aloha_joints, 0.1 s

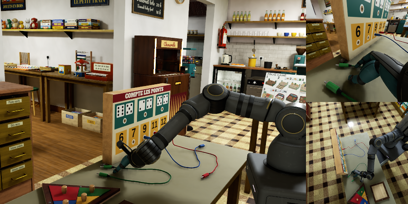R joints 18 77 55 81 57 -82 1, 641 29 13, 71 -4 -71, -5 -100 0, 16, tips 13 20 104, 12 60 105, 5 36 62. Torso joints 484. Base. Camera 344 946 457, 18 -96 -19, -98 -20 4
[0.320, 1.337, 0.958, 1.416, 0.994, -1.426, 0.023, 0.20, 0.013, 0.020, 0.104, 0.012, 0.060, 0.105, 0.005, 0.036, 0.062, 0.484, 0.000, 0.000, 0.000]

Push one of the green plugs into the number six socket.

[0.418, 1.263, 0.957, 1.559, 0.932, -1.304, -0.012, 0.19, 0.013, 0.019, 0.105, 0.012, 0.059, 0.105, 0.005, 0.036, 0.061, 0.484, 0.000, 0.000, 0.000]
